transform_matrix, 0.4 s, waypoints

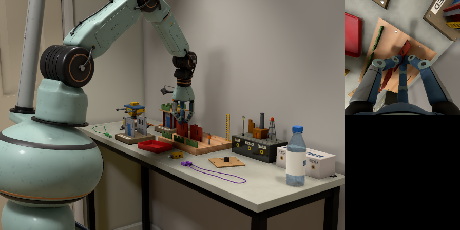R 511 197 771, 1 8 -100, 100 2 1, 0, tips 0 -8 146, 5 5 146, -5 5 146. Camera -487 -1235 1121, 54 82 -18, 83 -55 -1
matrix: -0.017 1.000 0.007 0.511 0.996 0.016 0.084 0.197 0.084 0.008 -0.996 0.771; gripper: 0.000; thumb: 0.000 -0.008 0.146; index: 0.005 0.005 0.146; middle: -0.005 0.005 0.146

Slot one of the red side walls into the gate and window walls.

matrix: -0.169 0.986 -0.003 0.497 0.982 0.168 0.086 0.212 0.085 0.012 -0.996 0.865; gripper: 0.045; thumb: 0.000 0.024 0.122; index: -0.029 -0.017 0.109; middle: 0.030 -0.017 0.109
